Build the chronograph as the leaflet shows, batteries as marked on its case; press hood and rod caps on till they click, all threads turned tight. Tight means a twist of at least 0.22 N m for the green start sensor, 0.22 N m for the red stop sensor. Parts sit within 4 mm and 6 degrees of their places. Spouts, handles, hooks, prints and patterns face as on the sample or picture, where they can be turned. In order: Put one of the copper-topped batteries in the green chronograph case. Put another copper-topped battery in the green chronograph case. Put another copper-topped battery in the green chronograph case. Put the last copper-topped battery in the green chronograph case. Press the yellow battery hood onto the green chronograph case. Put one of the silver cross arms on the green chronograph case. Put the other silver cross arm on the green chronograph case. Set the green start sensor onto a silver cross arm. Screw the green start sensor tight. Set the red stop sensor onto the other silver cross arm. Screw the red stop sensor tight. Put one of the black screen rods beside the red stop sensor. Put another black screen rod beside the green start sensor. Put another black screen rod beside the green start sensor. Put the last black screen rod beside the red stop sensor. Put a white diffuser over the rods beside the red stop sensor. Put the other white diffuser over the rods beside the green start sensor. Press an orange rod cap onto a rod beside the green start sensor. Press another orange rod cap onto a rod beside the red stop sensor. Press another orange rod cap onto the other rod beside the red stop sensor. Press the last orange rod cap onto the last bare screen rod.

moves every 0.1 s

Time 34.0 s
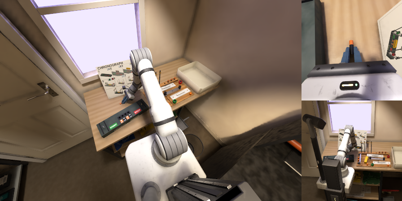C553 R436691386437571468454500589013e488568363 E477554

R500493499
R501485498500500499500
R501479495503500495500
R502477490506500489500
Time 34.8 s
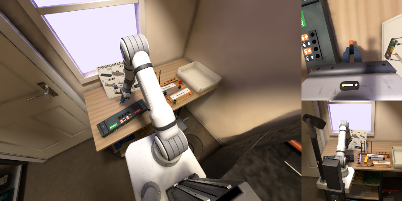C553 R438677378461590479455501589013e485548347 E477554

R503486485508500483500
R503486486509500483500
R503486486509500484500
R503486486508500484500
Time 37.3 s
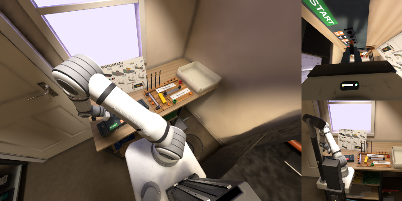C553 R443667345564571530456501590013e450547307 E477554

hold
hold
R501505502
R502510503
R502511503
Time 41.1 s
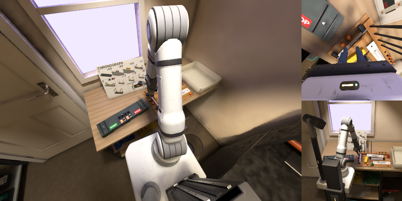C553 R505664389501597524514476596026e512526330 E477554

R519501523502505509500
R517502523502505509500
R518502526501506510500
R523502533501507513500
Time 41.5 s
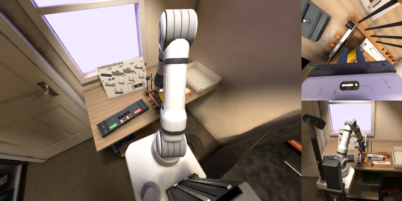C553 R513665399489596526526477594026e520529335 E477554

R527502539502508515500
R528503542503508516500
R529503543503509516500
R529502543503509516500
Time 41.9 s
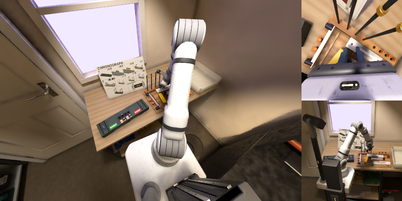C553 R525666416471590532542482589026e532537345 E477554

R530502543502509516500
R530502542502509516500
R530502542502509516500
R529501540503509515500
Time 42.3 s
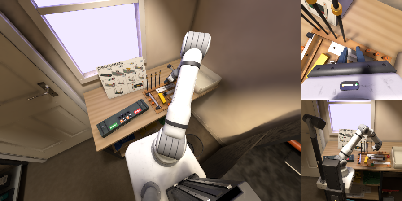C553 R539667435455580539557492582026e545550354 E477554

R525503536503508514500
R519506527502506510500
R512509517501504506500
R505510508501502503500
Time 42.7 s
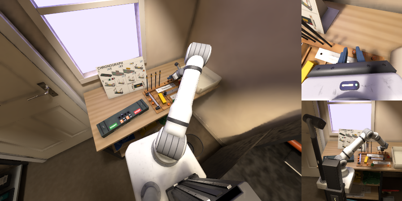C553 R547669447447572545564499576026e553562359 E477554

R502509503
R501506501
R500503500
hold
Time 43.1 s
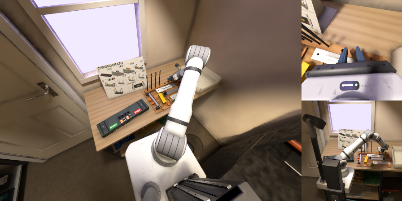C553 R548672448447571546565499576026e554564360 E477554

R500501499
hold
hold
hold
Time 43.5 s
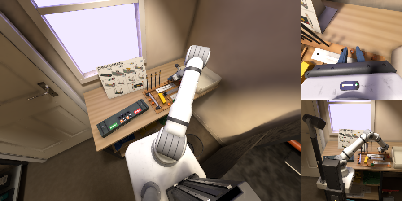C553 R548673447447571546565499576026e554564360 E477554

R500505500499500501500
R500511499
R500515499
R500515500
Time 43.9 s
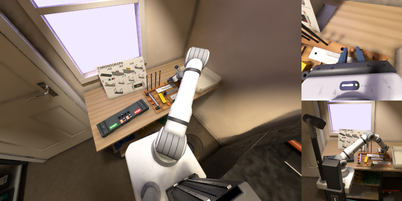C553 R548677447446571546565500576026e555567362 E477554

R500514500
R501511500
hold
R500502499
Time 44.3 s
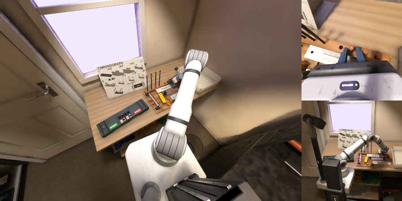C553 R548681447446571546565500576026e555571363 E477554

hold
R500500500500500500475
hold
hold
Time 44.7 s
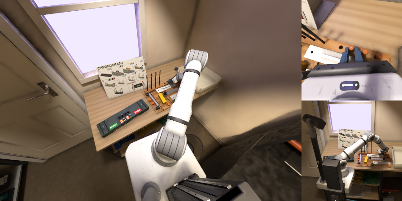C553 R548681447446571546565500576014e555571363 E477554

hold
hold
hold
R500495500
R500488500
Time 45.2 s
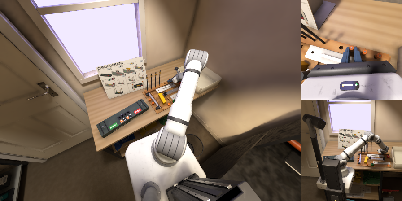C553 R548681447446571546565500576013e555570363 E477554

R498478498499501500500
R496469496498501499500
R490470488495503499500
R482480478491506499500
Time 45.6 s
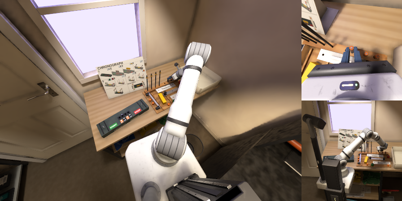C553 R546670445448573545567502574013e552560359 E477554

R474489469487508498500
R470492464485509498500
R469492462485510498500
R469492462484510498500
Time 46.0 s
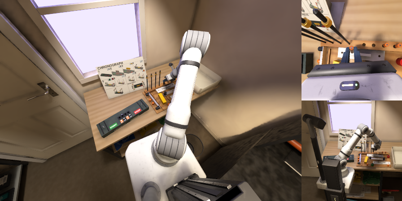C553 R532665428457583534578516560013e542547352 E477554

R468492462484510498500
R468492461484510497500
R468492461484510497500
R468492461484510498500
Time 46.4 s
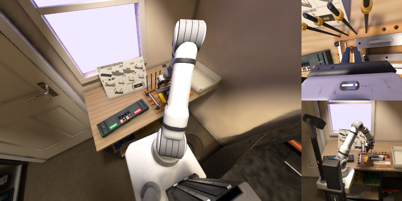C553 R518662412464591520587525543013e532536344 E477554

R468492461484510498500
R469491461484510498500
R468492462484510498500
R467493463484511498500
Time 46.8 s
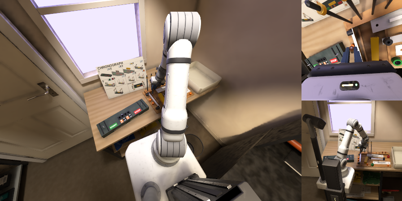C553 R504658396469595503593530523013e522530337 E477554

R465496465484511498500
R463499467484510498500
R460502470484510498500
R458505472484511498500
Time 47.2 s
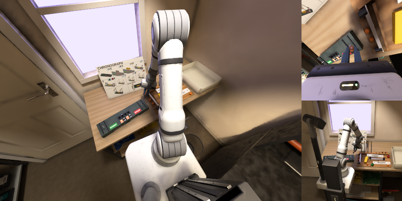C553 R490658383471595488595530504013e513529334 E477554

R458506473484511498500
R458507473484511499500
R457507474484510499500
R457507474484510498500
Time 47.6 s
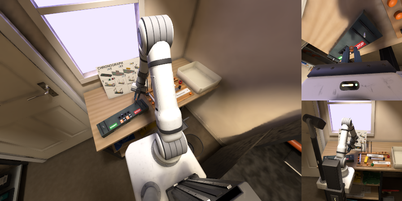C553 R469661370470590468595524480013e503532337 E477554

R456506474484511498500
R456506474484511498500
R457506475485511499500
R457506475485511499500
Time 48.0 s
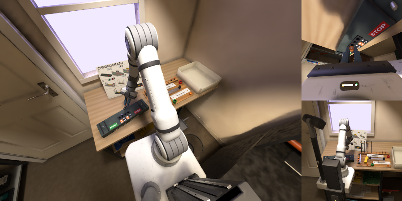C553 R450664359467582453591514460013e492538340 E477554

R457506475485510498500
R458506476485510498500
R464507480487509499500
R474510486491507500500
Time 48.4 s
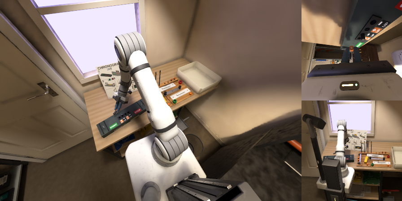C553 R434667350462572442585502447013e482545342 E477554

R485512492495504500500
R494512497
R498509499
R500506500
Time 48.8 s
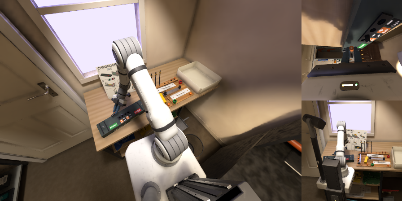C553 R430672348461570441583500445013e478550344 E477554

hold
hold
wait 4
R500504500
R500508500
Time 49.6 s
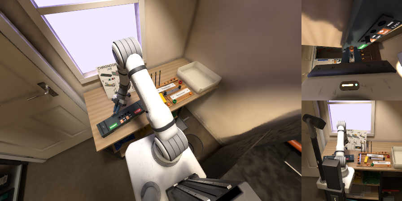C553 R431673349461570441583500445013e478550345 E477554

R500511500
R501512500
R500510500
R500508501500500500511
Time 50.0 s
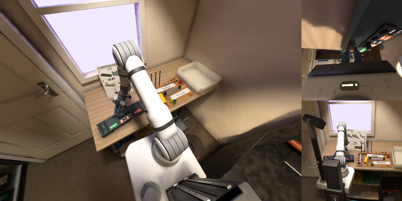C553 R431678349461570441583500445013e476554347 E477554

hold
hold
hold
R500499499
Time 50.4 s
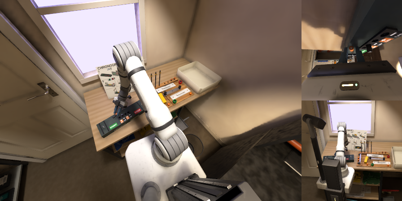C553 R431679349461570441583500445024e476555348 E477554

R500492499
R500486499502500499500
R500486499507500496500
R498491498511500493500
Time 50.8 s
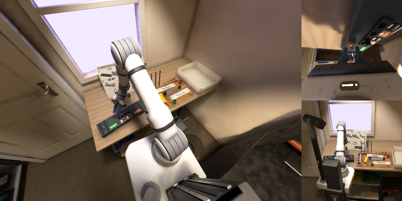C553 R430674348463576446583500445024e477550344 E477554

R498497497514500491500
R498502498516500490500
R499503498516500489500
R499502498516500489500
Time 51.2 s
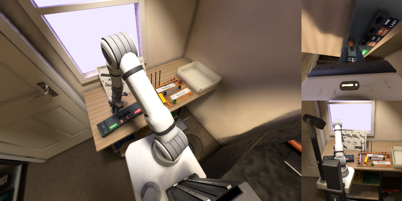C553 R430675347477591465583500445024e474542334 E477554

R499502498516500490500
R499502498516500490500
R499501498516500490500
R499501498516500490500
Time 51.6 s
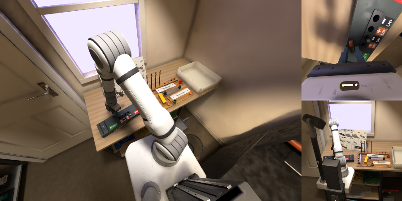C553 R429675347491599487583500445024e470538324 E477554

R499501498515500489500
R499500498515500489500
R499500499516500490500
R499500499516500490500
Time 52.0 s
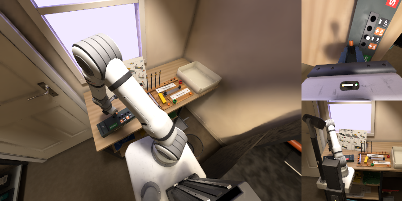C553 R429676346506599510584500445024e465537315 E477554

R500500499516501490500
R499499499517501490500
R499498499517500490500
R498497499516500490500
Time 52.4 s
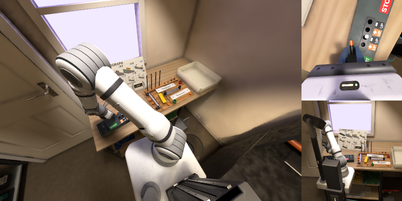C553 R428675345520593530583500445024e458539308 E477554

R498498498516500490500
R498498498516500490500
R499498498515500490500
R499497498513500492500
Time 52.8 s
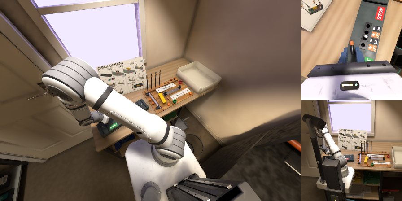C553 R427674344533580550584500445024e449545301 E477554

R500498499509500494500
R500499499506500496500
R500499499504500497500
hold
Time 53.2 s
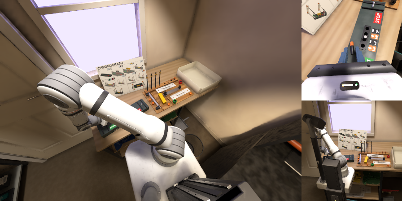C553 R427674344538572558584500445024e445549298 E477554

R500500500
hold
hold
hold
hold
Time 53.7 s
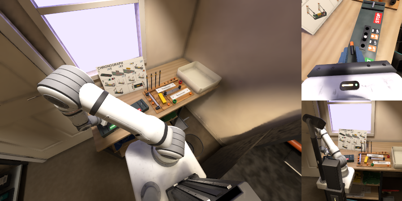C553 R427674344538572558584500445024e445549298 E477554

R500505500
R501510500
R500512500501499500500
R500511500
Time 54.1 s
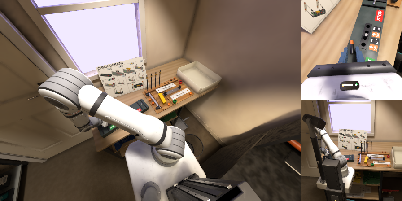C553 R427678344538571559584500446024e443551298 E477554

hold
R500502500
hold
R500500500500500500477
hold
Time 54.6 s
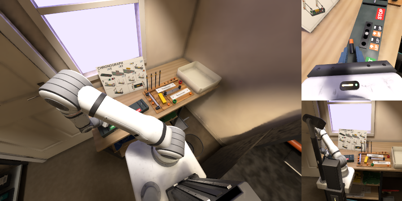C553 R427679344538571559584501446023e442553299 E477554

hold
hold
hold
hold
R500496500
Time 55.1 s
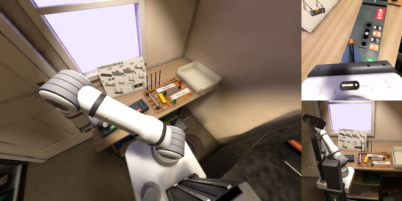C553 R427679344538571559584500446013e442553299 E477554

R500488500499500500500
R502482500496500502500
R506479502492500505500
R509481503488501508500
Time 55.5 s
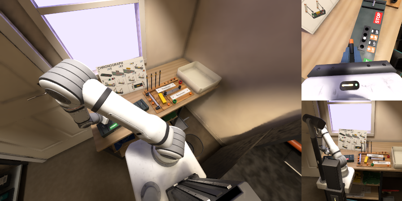C553 R429671344534578553584500446013e448545299 E477554

R510486504486501509500
R510489504485500509500
R510490503484500509500
R510490503484501510500
